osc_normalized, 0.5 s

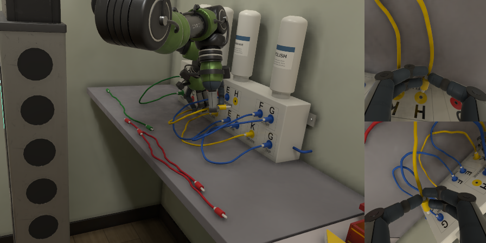R 349 -70 147, 38 18 -91, 53 76 38, 3, tips 0 -13 129, 12 4 131, -12 11 131. L 452 209 40, 12 1 -99, -12 99 -1, 3, tips 0 13 129, 12 -4 131, -12 -11 131. Base. Camera -192 -847 436, 46 82 -34, 88 -46 9

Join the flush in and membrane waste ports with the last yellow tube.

[0.000, 0.000, 0.000, 0.000, 0.000, 0.000, 1.00, 0.000, 0.000, 0.000, 0.000, 0.000, 0.000, 0.000, 0.000, 0.000, 0.100, -0.005, -0.009, 0.001, 0.015, -0.014, 1.00, 0.000, 0.000, 0.000, 0.000, 0.000, 0.000, 0.000, 0.000, 0.000, 0.000, 0.000, 0.000]
